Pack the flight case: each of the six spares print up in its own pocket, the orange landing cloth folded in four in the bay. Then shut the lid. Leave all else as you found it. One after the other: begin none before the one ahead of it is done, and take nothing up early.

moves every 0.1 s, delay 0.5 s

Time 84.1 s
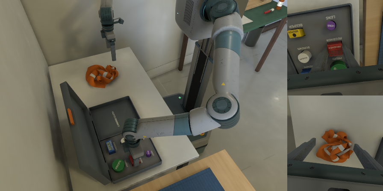C548 R451709527500600500534500406128e452636612 L491741362500600500539500408045e569639359

R501499501499500500460
L501498501
R501499501500500500460
hold
hold
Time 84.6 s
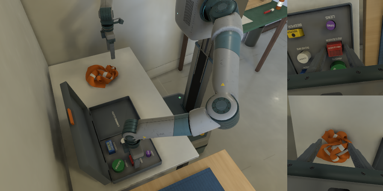C548 R451709527500600500534500406088e452636612 L491741362500600500539500408059e569639359

R500500498500505500500 L501493501
R498502493500514500500 L501482501
R497504487500525500500 L500466502e503484495
R496506481500534500500 L499451504e506476493
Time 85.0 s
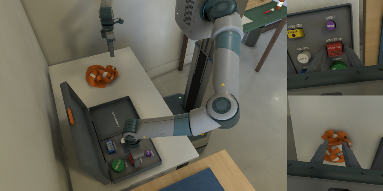C548 R451709527500600500534500406039e452636612 L491741362500600500539500408059e569639359

R495507477500540500500 L497446514
R494507475500543500500 L494450530
R493507474500545501500 L490461547
R493508474500545501500 L488471557
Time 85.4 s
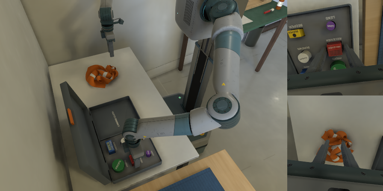C548 R450709526500600500529500404040e452636611 L491739362500600500539500408059e570639359

R493508474499545501500 L487477563
R494508475499545500500 L486480564500500500500
R494507475499545500500 L486480565
R494507475500545501500 L486480565e462503511
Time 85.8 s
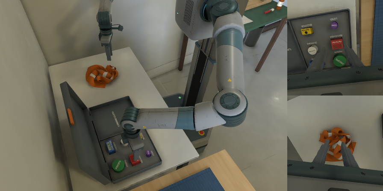C548 R449712519500600500488500401040e451641604 L490724366500600500539500408059e572631357

R494508475500545501500 L486481565e459502513
R494509475500545501500 L486481565
R493511475499545501500 L486481565
R494513474499545501500 L486481565500500500500
